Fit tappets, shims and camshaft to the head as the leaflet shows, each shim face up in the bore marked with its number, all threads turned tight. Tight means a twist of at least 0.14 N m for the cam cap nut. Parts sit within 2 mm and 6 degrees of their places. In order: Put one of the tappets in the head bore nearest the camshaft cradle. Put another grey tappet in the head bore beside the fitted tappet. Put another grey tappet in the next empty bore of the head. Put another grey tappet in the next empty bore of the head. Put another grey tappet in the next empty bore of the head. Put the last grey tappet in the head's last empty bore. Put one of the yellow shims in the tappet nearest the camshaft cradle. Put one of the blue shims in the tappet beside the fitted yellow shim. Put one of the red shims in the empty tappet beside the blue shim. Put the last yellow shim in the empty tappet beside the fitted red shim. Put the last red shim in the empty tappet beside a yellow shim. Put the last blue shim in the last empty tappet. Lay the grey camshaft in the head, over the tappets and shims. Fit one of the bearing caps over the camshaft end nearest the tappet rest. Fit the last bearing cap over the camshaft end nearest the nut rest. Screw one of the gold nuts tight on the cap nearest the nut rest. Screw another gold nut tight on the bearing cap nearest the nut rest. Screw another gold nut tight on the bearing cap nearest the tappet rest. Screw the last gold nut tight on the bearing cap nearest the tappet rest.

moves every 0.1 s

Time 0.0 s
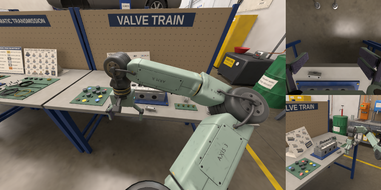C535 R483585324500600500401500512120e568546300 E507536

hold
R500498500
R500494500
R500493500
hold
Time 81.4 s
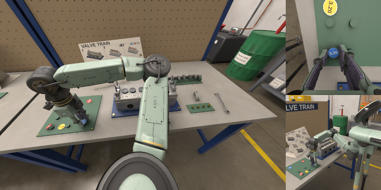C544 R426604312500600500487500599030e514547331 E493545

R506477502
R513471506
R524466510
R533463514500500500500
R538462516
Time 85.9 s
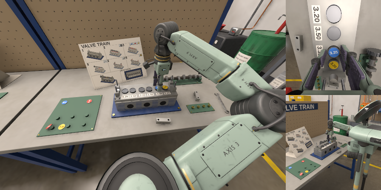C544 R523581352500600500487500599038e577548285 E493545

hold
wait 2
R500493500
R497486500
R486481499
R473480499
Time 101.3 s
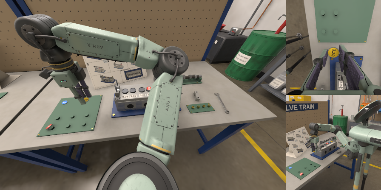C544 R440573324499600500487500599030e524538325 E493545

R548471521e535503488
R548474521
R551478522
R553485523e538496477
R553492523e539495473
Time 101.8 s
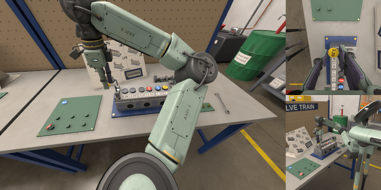C544 R465562335499600500487500599030e543540317 E493545

R554500523e539495469
R553508522e536502472
R551517522e534502470
R549524521e531510475
R545529519e527515479
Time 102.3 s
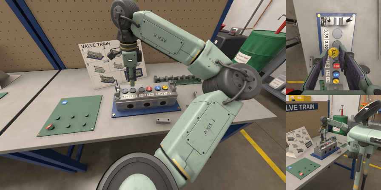C544 R491569346499600500487500599030e561541303 E493545

R539530517e522509479
R525525511e515503483
R512518505e508502491
R503510501
hold
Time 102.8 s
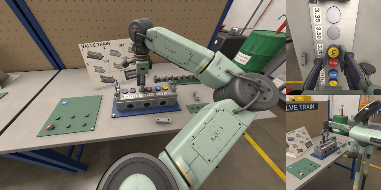C544 R500579350500600500487500599030e569544296 E493545

hold
R500499500
R500500500
R500502500
R500505500
R500506500
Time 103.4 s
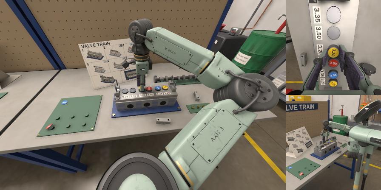C544 R500580350500600500487500599030e569545296 E493545

R500505500
R500504499
R500504499
hold
R500500500
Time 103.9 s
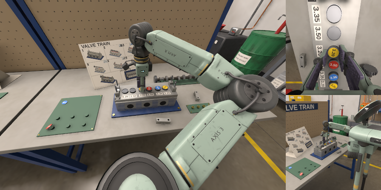C544 R500581349500600500487500599030e569546296 E493545

hold
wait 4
R500500500500500500508
hold
hold
hold
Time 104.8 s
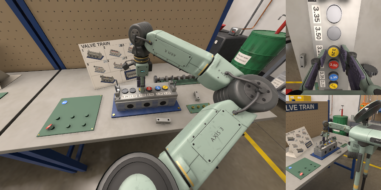C544 R500581349500600500487500599038e569546296 E493545

hold
hold
R500493500
R498486500
R490477497500501499500
R479472493500503498500
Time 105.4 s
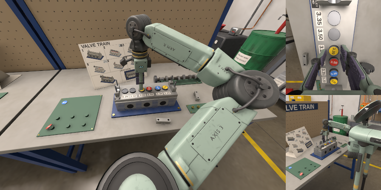C544 R498575349501600500488500599038e567543297 E493545

R467469488501504496500
R459469485500505496500
R453473483500506495500
R450480482500506495500e461480522
R447489481500506495500e459488526
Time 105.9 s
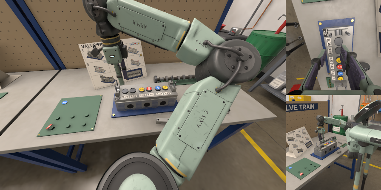C544 R475562340509600500498500600038e551528304 E493545

R447497481500506496500e458498530
R447504481500506496500e456498527
R447509481500505496500e453504528
R448515482500505496500e452502524
R449520482499506496500e451507523
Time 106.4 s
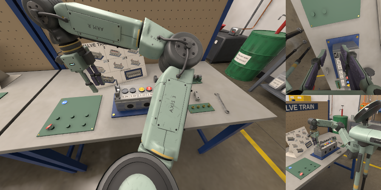C544 R448566331517598499508500600038e527528318 E493545

R450523482499506496500e450511522
R452524482500505496500e450510516
R451525482500505496500
R451524483500506496500
R451524483499506497500
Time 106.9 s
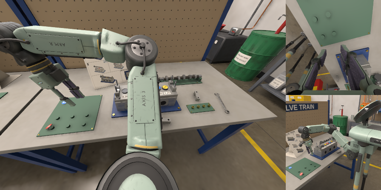C544 R426576322525597496517500599038e500531325 E493545

R451524483499506497500
R451524482499505497500
R451524483499505497500
R450525482499505496500
R451525483499506496500
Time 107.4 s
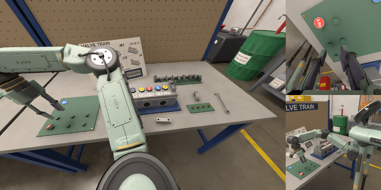C544 R398590312533594491527500596038e472537323 E493545

R454524484499506497500
R460522486499505498500e457513484
R474519491500503499500
R487516496
R496510500
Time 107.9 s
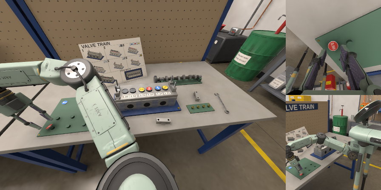C544 R384600307535593488533500594038e453545317 E493545

hold
hold
hold
R502506500500500502500
R503512499501500503500
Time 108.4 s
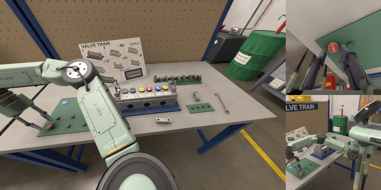C544 R384602307534593488533500594038e453545318 E493545

R504514499
R504512498
R503508499
hold
hold
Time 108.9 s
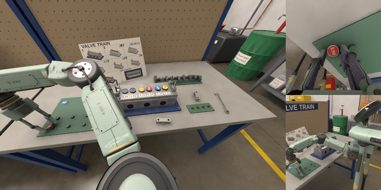C544 R386606306532594489533500594038e456546320 E493545

R500500500500500500489
hold
hold
hold
hold
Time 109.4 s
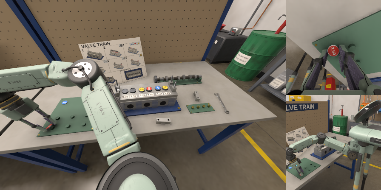C544 R386606306532594489533500594030e456546320 E493545

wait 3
R500493500
R501486500
R505478502500500501500
R513474505500499502500
R526472511501497503500
